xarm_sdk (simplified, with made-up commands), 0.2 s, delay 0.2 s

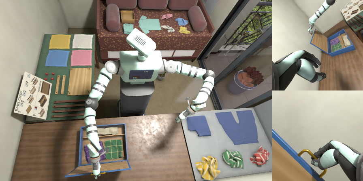R 740 -339 455, 36 -1 -93, 93 -1 36, 0, tips 13 32 104, 20 40 105, 4 40 104. L 431 251 511, 5 -7 -100, -56 82 -9, 25, tips 12 -20 105, 18 -58 105, 3 -58 105. Base. Camera 709 -197 1580, -44 13 -89, 10 99 9
right.set_servo_cartesian([739.8, -339.0, 454.7, 158.7, 0.1, 89.4])
right.set_gripper_position(0)
right.move_thumb(13.2, 31.7, 103.8)
right.move_index(19.9, 40.0, 104.7)
right.move_middle(3.9, 39.7, 103.5)
left.set_servo_cartesian([431.0, 251.4, 510.6, -175.1, -0.1, -145.7])
left.set_gripper_position(264)
left.move_thumb(12.3, -20.4, 104.6)
left.move_index(17.6, -57.9, 105.2)
left.move_middle(3.5, -58.2, 105.1)
base.move(0.0, 0.0, 0.0)

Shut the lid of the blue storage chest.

right.set_servo_cartesian([738.1, -338.9, 457.9, 158.6, 0.2, 89.4])
right.move_thumb(14.2, 45.6, 98.8)
right.move_index(16.3, 29.9, 100.1)
right.move_middle(3.4, 36.5, 102.2)
left.set_servo_cartesian([430.5, 251.7, 510.6, -175.1, -0.1, -145.7])
left.set_gripper_position(266)
left.move_thumb(12.6, -20.0, 104.4)
left.move_index(17.5, -58.5, 105.4)
left.move_middle(3.4, -58.5, 105.6)
